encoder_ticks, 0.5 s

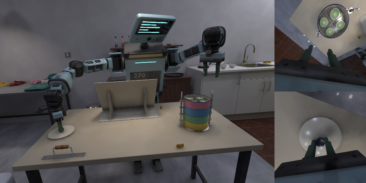R joints 115 58 -120 57 -73 67 56, 536 -568 848, 0 0 -100, -86 -50 0, 29. L joints 139 40 -105 75 106 -105 -19, 555 321 1128, -9 12 -99, -79 -61 0, 50. Torso joints 440. Base. Camera 1327 -128 1287, -96 4 -29, 6 100 -5
3356,2705,682,2702,1221,2814,2681,29,3627,2498,849,2899,3251,859,1830,50,440,0,0,2048

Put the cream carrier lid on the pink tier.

3409,2726,687,2733,1201,2862,2696,19,3627,2499,849,2900,3251,859,1830,50,440,0,0,2048
